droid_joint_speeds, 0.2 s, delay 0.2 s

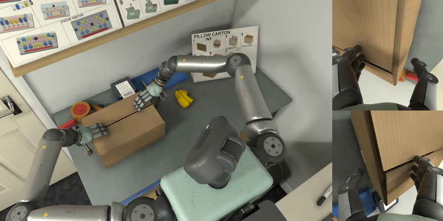R joints 105 23 -124 77 -35 40 67, 624 -33 143, -9 54 -83, -2 84 55, 113, tips 0 -66 145, 23 65 147, 0 65 147, -23 64 147. L joints 95 67 -100 103 -53 13 39, 580 272 150, 28 -47 -84, 8 88 -46, 111, tips 0 67 145, 23 -66 146, 0 -62 148, -23 -64 147. Torso joints 736. Camera -99 259 1258, 49 -27 -83, -48 -88 1

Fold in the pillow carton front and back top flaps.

[-0.01, 0.05, 0.00, 0.12, 0.04, -0.22, -0.01, 0.23, 0.000, 0.000, 0.000, 0.000, 0.000, 0.000, 0.000, 0.000, 0.000, 0.000, 0.000, 0.000, 0.00, -0.34, -0.08, -0.49, -0.34, 0.44, 0.00, 0.24, 0.000, 0.000, 0.000, 0.000, 0.005, 0.001, 0.000, -0.004, -0.005, 0.000, 0.000, 0.000, -0.001]
